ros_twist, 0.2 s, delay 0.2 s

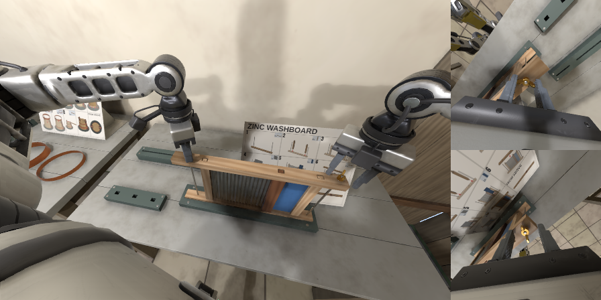R 435 -146 274, 0 0 -100, -33 -94 1, 49. L 346 255 275, 0 0 -100, 72 70 0, 35. Base. Head 24 45. Camera 115 33 583, 65 29 -70, 41 -91 0

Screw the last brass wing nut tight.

right_twist: {linear: {x: 0.000, y: -0.001, z: 0.002}, angular: {x: 0.04, y: 0.02, z: 0.99}}
right_gripper: {position: 0.049}
left_twist: {linear: {x: 0.000, y: 0.000, z: 0.000}, angular: {x: 0.00, y: 0.00, z: 0.07}}
left_gripper: {position: 0.049}
cmd_vel: {linear: {x: 0.000, y: 0.000}, angular: {z: 0.00}}
head: {pan: 0.00, tilt: 0.00}
